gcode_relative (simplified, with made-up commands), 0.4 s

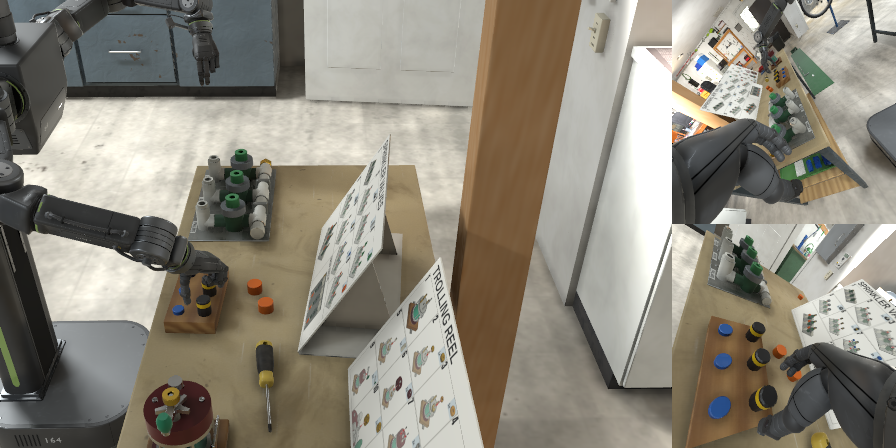R 523 -484 87, 0 0 -100, 70 72 0, 63, tips 13 2 105, 20 78 106, 6 78 106, -8 34 55, -18 33 50. L 443 280 203, 1 0 -100, -26 97 0, 31, tips 13 -17 105, 20 -61 105, 6 -61 105, -9 -34 55, -18 -32 50. Base. Camera 745 -1588 995, 3 82 -56, 100 -3 1

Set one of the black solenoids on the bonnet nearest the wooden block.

T1 G91 G1 X-1.0 Y-0.5 Z-6.0 A0.0 B0.0 C0.0 S42.4
T1 M100 (thumb) 0.1 5.1 0.1
T1 M100 (index) -0.1 -6.2 0.1
T1 M100 (middle) 0.0 -6.3 0.1
